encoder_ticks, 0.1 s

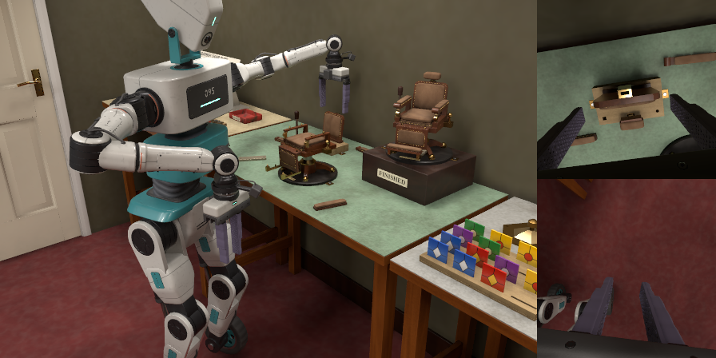R joints 94 65 -105 114 -93 79 -126, 406 -303 53, 0 0 -100, -8 -100 0, 40. L joints 117 103 -97 80 80 -108 42, 260 683 172, 0 0 -100, 91 -40 0, 126. Torso joints 393. Base. Camera 1087 -1219 753, -48 78 -40, 86 51 -4
3118,2782,848,3342,991,2942,610,40,3378,3221,945,2962,2963,823,2528,126,393,0,0,2048

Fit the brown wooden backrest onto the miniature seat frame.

3119,2782,848,3342,991,2942,610,40,3370,3227,933,2966,2967,842,2529,126,393,0,0,2048
